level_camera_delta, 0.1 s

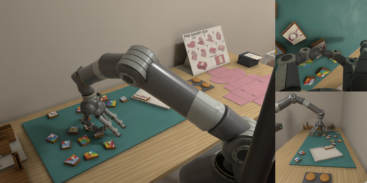R -181 759 926, 17 98 -5, 95 -18 -27, 5, tips 0 -17 158, 30 115 165, 0 11 160, -30 112 167. Base. Camera 806, 0 51 86, 100 0 0

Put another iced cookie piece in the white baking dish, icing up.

R509472509500491500495t500505498i500492505m500492496r500494504 B500500500
